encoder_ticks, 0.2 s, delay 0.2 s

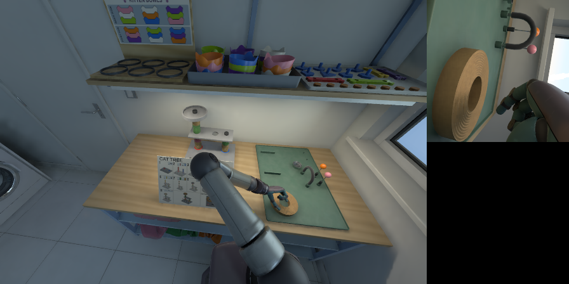R joints -41 77 -43 108 -32 33 77, 399 -177 79, -56 -59 -57, 70 -71 5, 37, tips 15 11 125, 15 82 126, 6 43 74, -10 41 66, -21 39 59. Torso joints 774. Base. Camera 25 164 864, 72 8 -69, 11 -99 0
1578,2929,1556,3275,1685,2423,2923,37,15,11,125,15,82,126,6,43,74,-10,41,66,-21,39,59,774,0,0,2048

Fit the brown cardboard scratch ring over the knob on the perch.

1581,2949,1569,3254,1694,2431,2930,36,15,11,125,15,82,126,6,44,73,-10,41,66,-22,39,59,774,0,0,2048
